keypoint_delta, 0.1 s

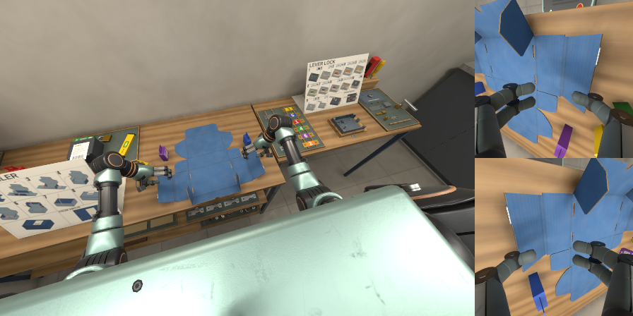R 72 679 416, -42 90 -10, -86 -43 -27, 51, tips 0 -34 133, 12 34 133, -12 35 134. L -340 679 293, 40 90 15, -87 43 -24, 51, tips 0 34 134, 12 -34 134, -12 -34 134. Base. Camera 771, 0 86 51, 100 0 0

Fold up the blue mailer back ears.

R459518523514502525504508517t500498500i500500500m500500500 L523518542474503512486509513t500502499i500500500m500500500 B500500500
